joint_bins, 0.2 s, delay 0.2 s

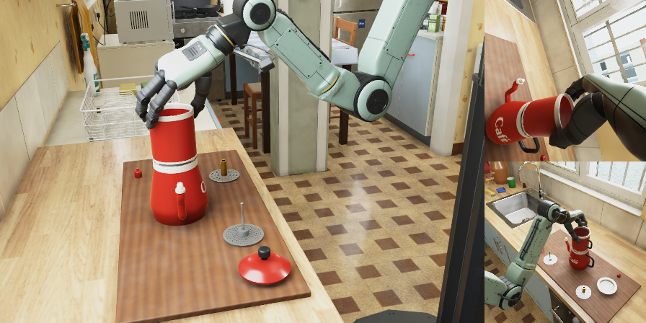R joints -34 19 115 -10 -84 -29, 612 300 238, 43 -22 -87, 63 77 12, 86, tips 20 4 149, 30 109 151, 8 110 150, -14 52 67. Torso joints 788. Camera 299 1202 538, 17 -90 -40, -98 -17 -4

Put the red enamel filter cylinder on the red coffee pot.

128 128 128 128 129 128 195 128 112 128 129 135 128 128 137 129 128 128 128 128
